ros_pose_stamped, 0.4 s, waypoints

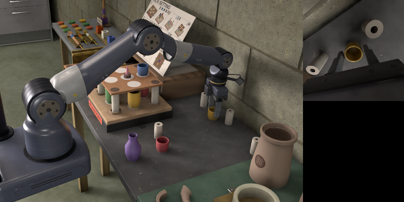R 703 -65 35, 0 0 -100, -34 -94 0, 52. Base. Camera -187 -949 760, 48 72 -49, 84 -54 3
pose: {position: {x: 0.7025, y: -0.0652, z: 0.0350}, orientation: {x: 0.985, y: -0.171, z: -0.001, w: 0.002}}
gripper: {position: 0.0517}
base: {forward: 0.0000, left: 0.0000, turn_left: 0.000}

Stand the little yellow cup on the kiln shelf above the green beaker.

pose: {position: {x: 0.7021, y: -0.0648, z: 0.0373}, orientation: {x: 0.986, y: -0.170, z: -0.002, w: 0.001}}
gripper: {position: 0.0367}
base: {forward: 0.0000, left: 0.0001, turn_left: 0.000}
